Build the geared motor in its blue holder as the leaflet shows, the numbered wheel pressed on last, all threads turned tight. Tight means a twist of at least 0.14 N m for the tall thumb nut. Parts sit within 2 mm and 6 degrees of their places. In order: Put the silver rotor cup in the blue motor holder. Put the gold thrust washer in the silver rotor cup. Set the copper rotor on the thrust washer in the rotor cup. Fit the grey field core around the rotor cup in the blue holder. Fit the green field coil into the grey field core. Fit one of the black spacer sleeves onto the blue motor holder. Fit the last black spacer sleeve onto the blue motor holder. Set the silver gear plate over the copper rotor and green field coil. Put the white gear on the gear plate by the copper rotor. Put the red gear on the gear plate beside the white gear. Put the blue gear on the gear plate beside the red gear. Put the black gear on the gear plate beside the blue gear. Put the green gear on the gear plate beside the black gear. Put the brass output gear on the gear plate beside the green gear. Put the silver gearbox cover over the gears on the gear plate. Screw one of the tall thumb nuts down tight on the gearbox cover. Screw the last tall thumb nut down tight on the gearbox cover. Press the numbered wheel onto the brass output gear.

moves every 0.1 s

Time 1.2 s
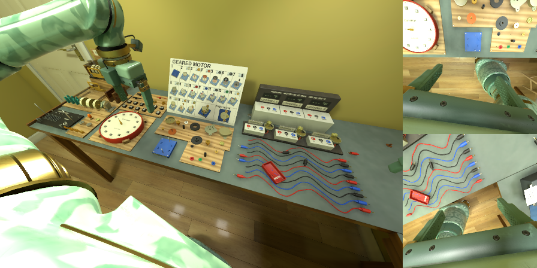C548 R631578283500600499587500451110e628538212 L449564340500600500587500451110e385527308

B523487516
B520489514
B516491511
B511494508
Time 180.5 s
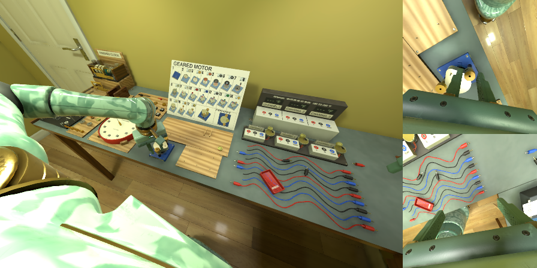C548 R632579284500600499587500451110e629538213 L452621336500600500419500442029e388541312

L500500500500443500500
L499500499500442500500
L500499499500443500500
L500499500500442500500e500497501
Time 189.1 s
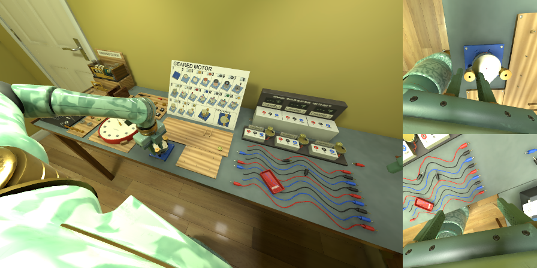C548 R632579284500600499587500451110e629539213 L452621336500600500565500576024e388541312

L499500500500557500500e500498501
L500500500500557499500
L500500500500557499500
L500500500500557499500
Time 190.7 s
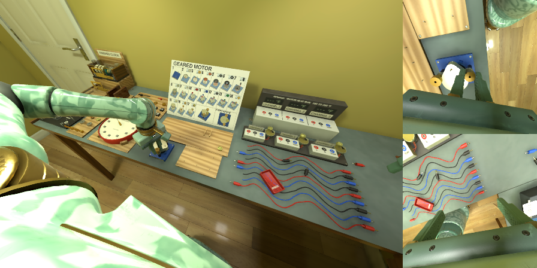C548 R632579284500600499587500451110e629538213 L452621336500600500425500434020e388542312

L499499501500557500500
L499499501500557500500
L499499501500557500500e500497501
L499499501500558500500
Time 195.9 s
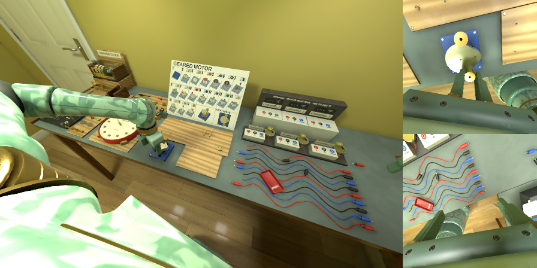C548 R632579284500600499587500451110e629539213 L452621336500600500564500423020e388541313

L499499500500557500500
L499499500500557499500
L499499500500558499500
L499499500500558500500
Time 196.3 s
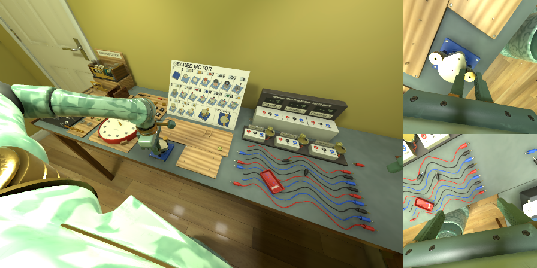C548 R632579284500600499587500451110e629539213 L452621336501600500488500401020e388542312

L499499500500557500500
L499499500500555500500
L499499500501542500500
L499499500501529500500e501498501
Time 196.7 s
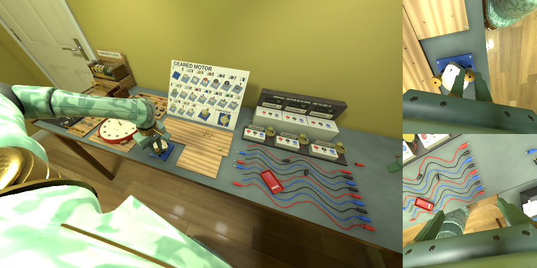C548 R632579284500600499587500451110e629539213 L452621336500600500428500430020e388542312

L499499500500521500500
L499499500500519500500
L499499500500519500500
L499499500500519500500
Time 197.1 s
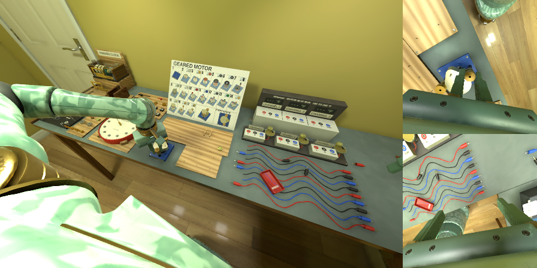C548 R632579284500600499587500451110e629538213 L452621336500600500412500453020e388541312

L499499500500519500500
L500500500500495500500
hold
hold
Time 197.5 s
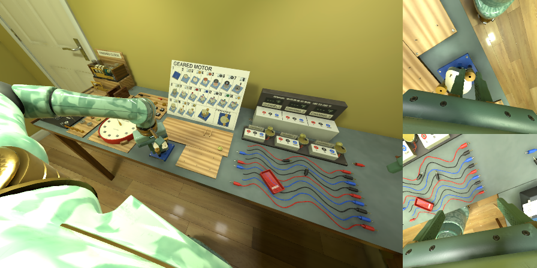C548 R632579284500600499587500451110e629538214 L452621336500600500412500452020e388542312

hold
hold
L500500499500519500500
L500500499500536500500
L500500499500534500500
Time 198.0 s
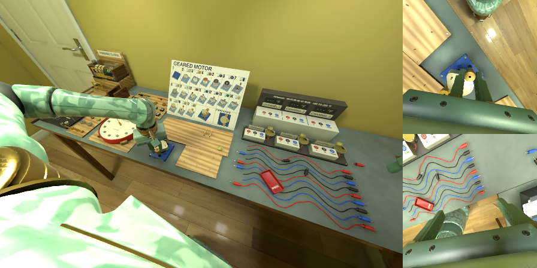C548 R632579284500600499587500451110e629539213 L452621336500600500403500475020e388542312

L500500499500522500500
L500500500500511500500
hold
hold
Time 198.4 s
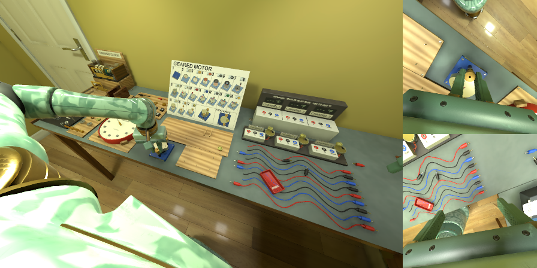C548 R632579284500600499587500451110e629539214 L452621336500600500400500494020e388542312

L500500500500501499510
L500500500500501499507
L500499500500500500500
L500499499
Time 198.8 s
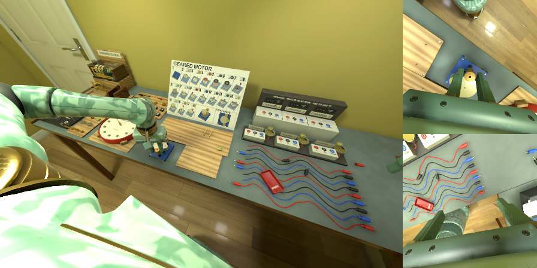C548 R632579284500600499587500451110e629538213 L452621336501600500400501495027e388542312

L500498499
L499494499
L502489500
L514488502500495500500
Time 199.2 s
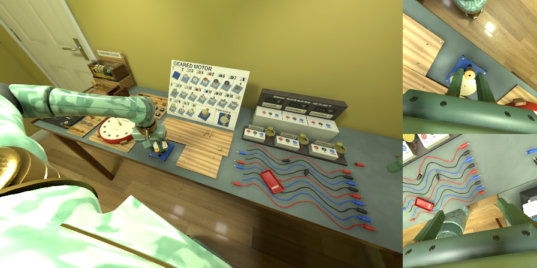C548 R632579284500600499587500451110e629538213 L453619336500600500400500495027e388541312

L528490505500490500500
L542494507500486500500e534495532
L550497508500483500510
L553498509501482500500
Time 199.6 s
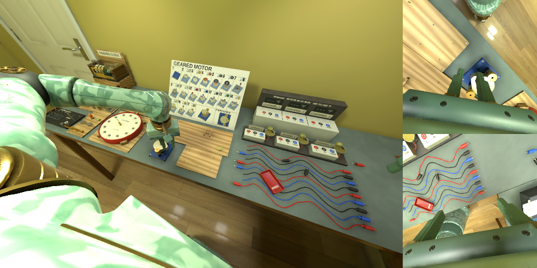C548 R632579284500600499587499451110e629539213 L468617339500600500403500477032e400540323

L553499508501482500500
L553500508500482500500
L553500508500481500500
L553499508500481500500
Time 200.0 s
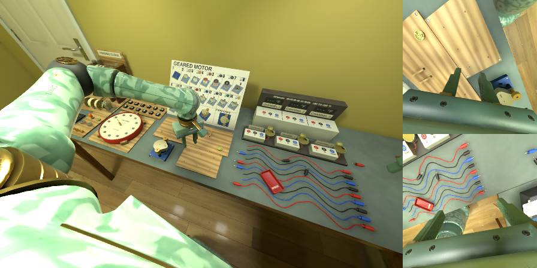C548 R632579284500600499587499451110e629538213 L490617342500600500412500452037e422539335

L553499508501482499500
L553499508501482499500
L551500508501482499500
L546501508501484500500e548498502
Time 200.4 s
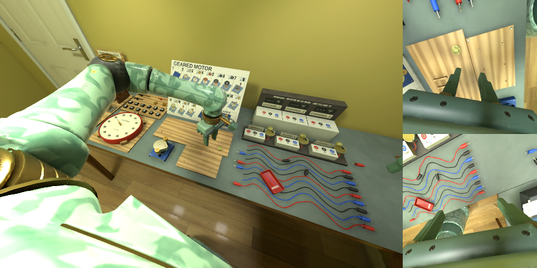C548 R632579284500600499587499451110e629539213 L512616346500600500428500431037e444539339

L536504506500487500500
L521512504500493499500
L507520501
L500521500501500499500
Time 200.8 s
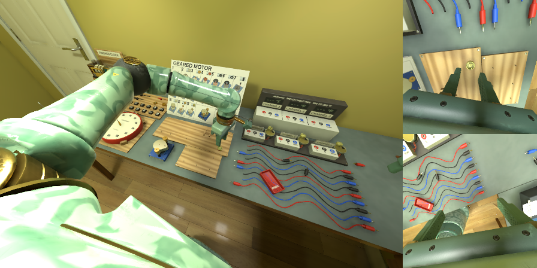C548 R632578283500600499587500451110e629538213 L523621347500600500437500423037e455541338

L499515500
L499508500
hold
hold
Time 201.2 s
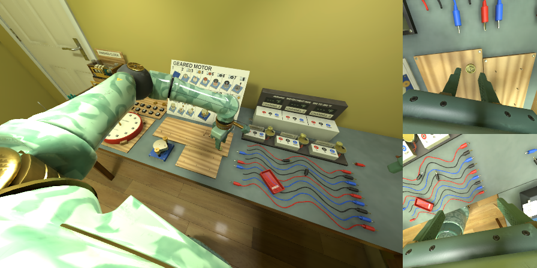C548 R632578283500600499587500451110e629538213 L522625347500600501437501423037e455544338

hold
L500506499
L500513498
L500517498
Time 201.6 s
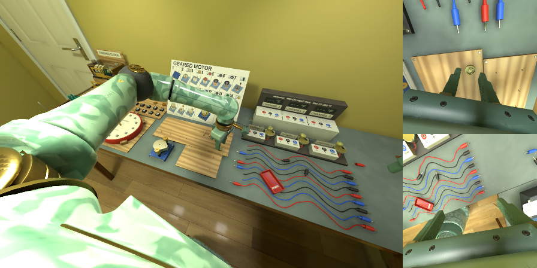C548 R632578283500600499587500451110e629538213 L522628347500600500437501423037e455546338

L500515499500501500500
L500510499
L500504500
L500501500
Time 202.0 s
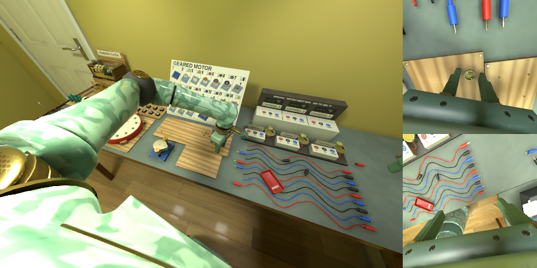C548 R632578283500600499587500451110e629538213 L523632347500600500436500423037e456549337

hold
hold
L500500499500500500463
hold
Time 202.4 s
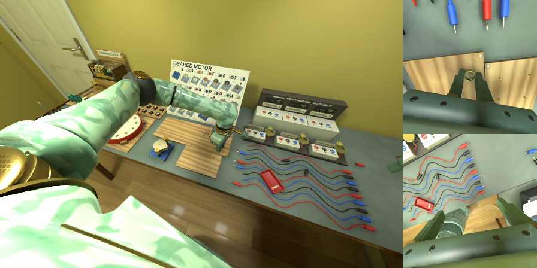C548 R632578283500600499587500451110e629538213 L523633347500600500436500423022e456549337

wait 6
L499500499
hold
hold
hold
L499493500
L498485500
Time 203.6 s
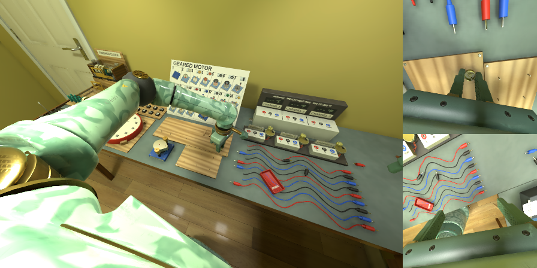C548 R632578283500600499587500451110e629538213 L522632347500600500436500423022e456548337

L492473499
L482465499
L466467497500499500500
L453475496500498500500e453479499
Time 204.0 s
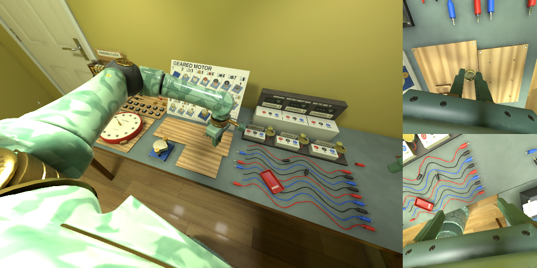C548 R632578283500600499587500451110e629538213 L515620346501600501436501423022e446541339

L445486496
L442492496499499501500
L441498495499499501500
L442499496
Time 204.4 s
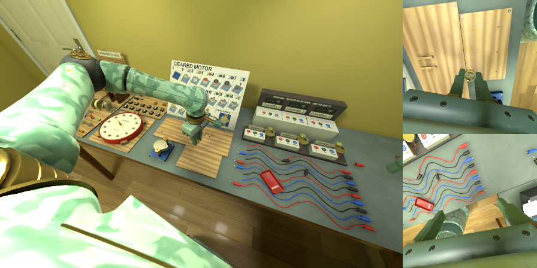C548 R632579284500600499587500451110e629539213 L492616345501600501438501422022e424537335

L442500496500498501500
L442500496
L445500495
L452501496499499500500
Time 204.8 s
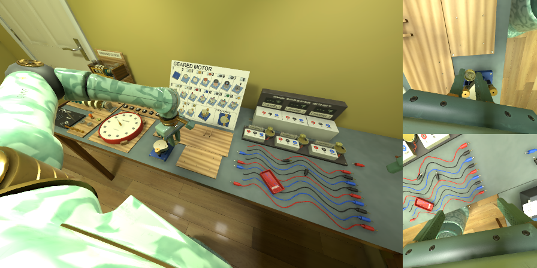C548 R632579284500600499587500451110e629539213 L469616343500600501439501420022e402539325

L467504497
L481507498
hold
L498502500
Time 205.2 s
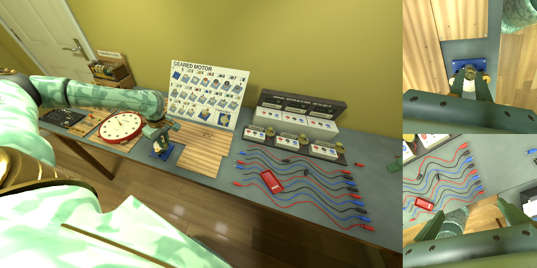C548 R632579284500600499587500451110e629539213 L459618342501600500440500420022e395540319

hold
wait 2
L500500500
L500501500
L500502500
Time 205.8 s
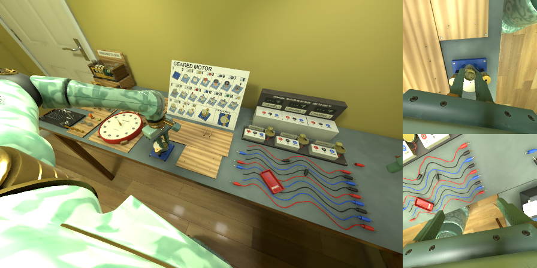C548 R632579284500600499587500451110e629539214 L459619343500600500440500420022e395540319

L500503500
L500503500
L500504499
L500505499
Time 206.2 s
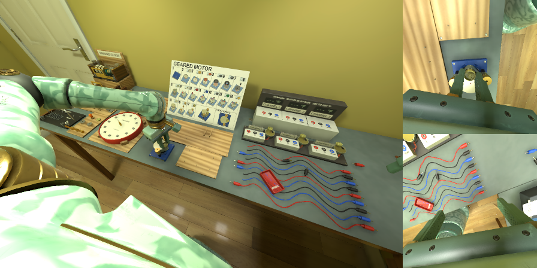C548 R632579284500600499587500451110e629539214 L459620343500600500440501420022e395540319

L500500500
hold
hold
hold
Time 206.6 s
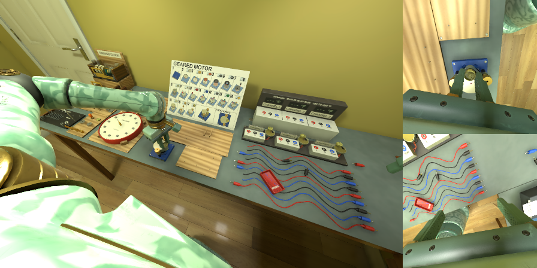C548 R632579284500600499587500451110e629539213 L460620343500600500440500420022e395540319

hold
hold
L500499499
L500498499
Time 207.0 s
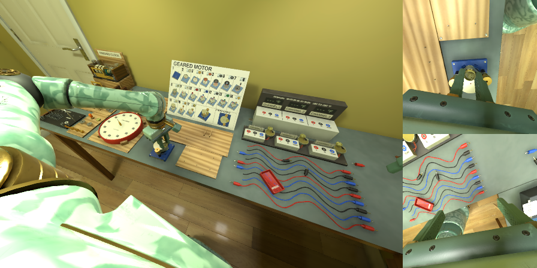C548 R632579284500600499587500451110e629539213 L460620343500600500440500420022e395540319

hold
L500501500
L500503500
L500504500
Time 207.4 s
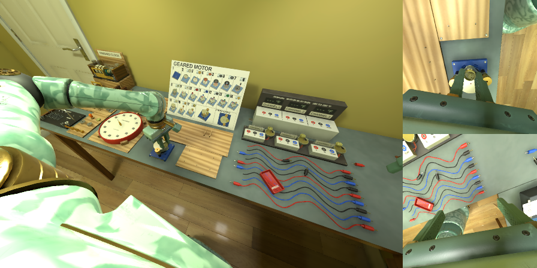C548 R632579284500600499587500451110e629539214 L460620343500600500440501420022e395540319

L500500500
hold
hold
hold
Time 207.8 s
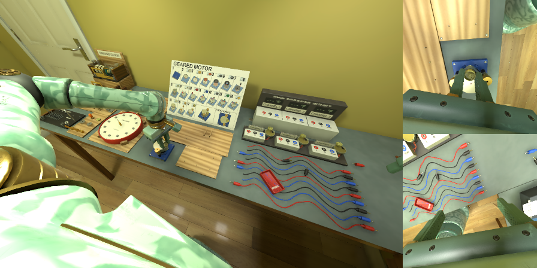C548 R632579284500600499587500451110e629539214 L460620343500600500440500420022e395540319

hold
hold
L499499499
hold
L499499500
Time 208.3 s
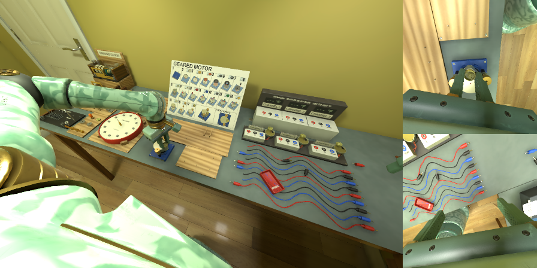C548 R632579284500600499587500451110e629539213 L460619343500600500440500420022e395540319

L499501500
L500503500
L500505500
L500504500501500501500
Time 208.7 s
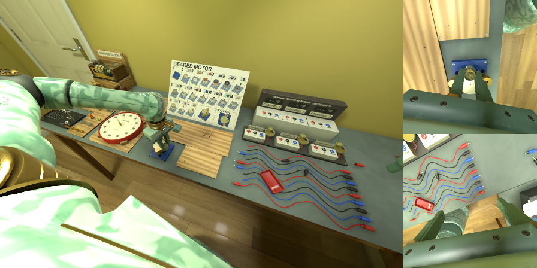C548 R632579284500600499587500451110e629539213 L460621343500600500440500420022e395541319

hold
L500500500500500500500
hold
hold
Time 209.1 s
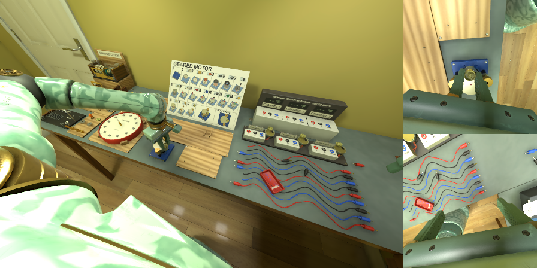C548 R632579284500600499587500451110e629539214 L460621343500600501440500420022e396541320

hold
hold
hold
L499503499
L499505499
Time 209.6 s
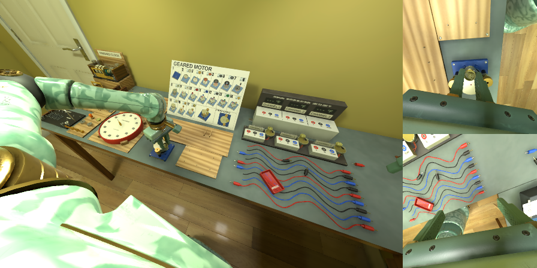C548 R632579284500600499587500451110e629539214 L460621343500600501440501420022e395541320

L499508499
L499510499
hold
hold
L499506499
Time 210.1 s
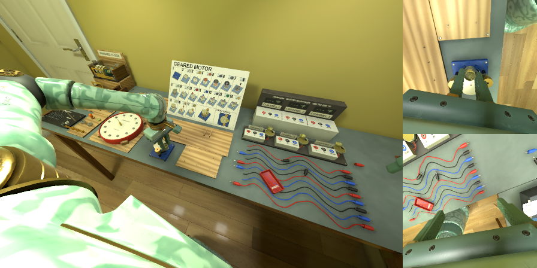C548 R632579284500600499587500451110e629539214 L460621343500600501440501420022e396541320

L499504499
L499501499
L500500499
L500499499
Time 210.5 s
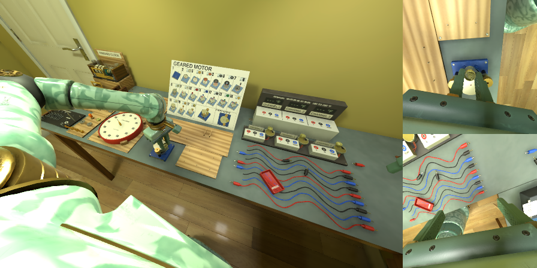C548 R632579284500600499587500451110e629539213 L459621343500600501440500420022e395541319

hold
hold
hold
L500498500
hold
L500500500
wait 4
L499499499
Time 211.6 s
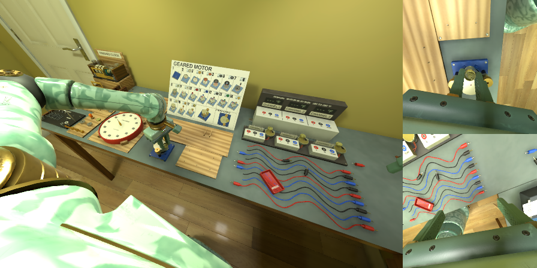C548 R632579284500600499587500451110e629539213 L460621343500600501440500420022e395541320

L499499499500500500510
L500499500500500500506
L500500500
hold
hold
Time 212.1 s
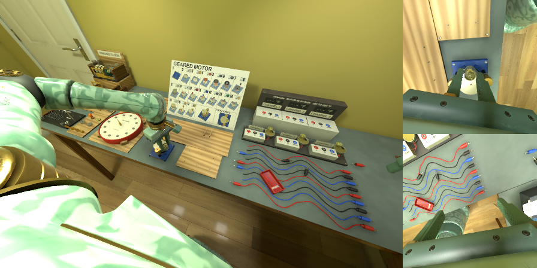C548 R632579284500600499587500451110e629539213 L459621343500600501440500420028e395541319

L500495499
L500489499
L500477500
L500467500500500500532
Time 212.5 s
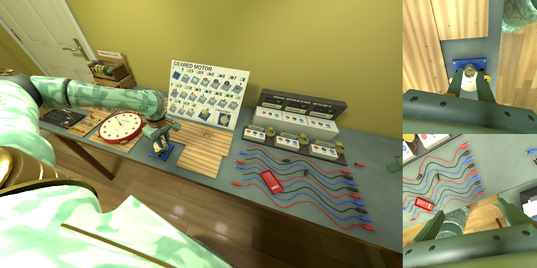C548 R632579284500600499587500451110e629539213 L460616343500600501440500420028e394540319

L500460500
L500460499
L499468499
L499479500
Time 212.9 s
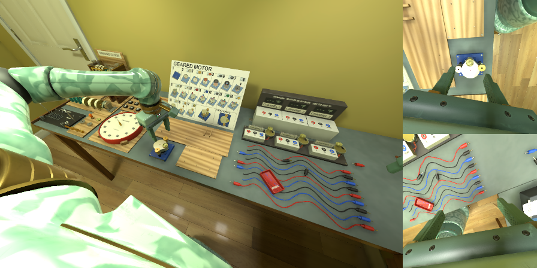C548 R632579284500600499587500451110e629539214 L459601343500600501440501420060e392537317

L500490500
hold
hold
hold
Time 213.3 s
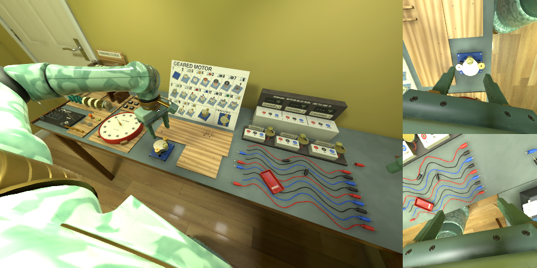C548 R632579284500600499587500451110e629539214 L460598343500600500440500420060e392536316

hold
hold
hold
hold
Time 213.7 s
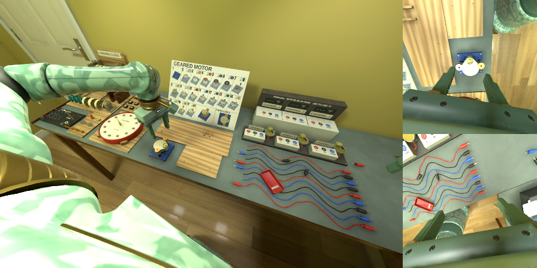C548 R632579284500600499587500451110e629539213 L460599343500600500440500420060e392536317

hold
hold
hold
hold
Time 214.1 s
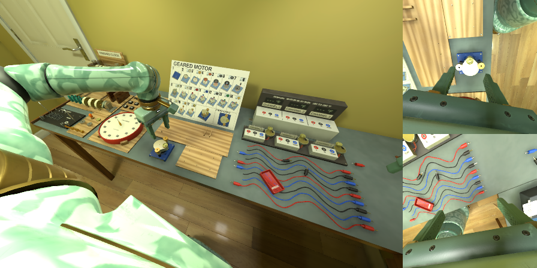C548 R632579284500600499587500451110e629539213 L460599343500600500440500420060e392536317

done
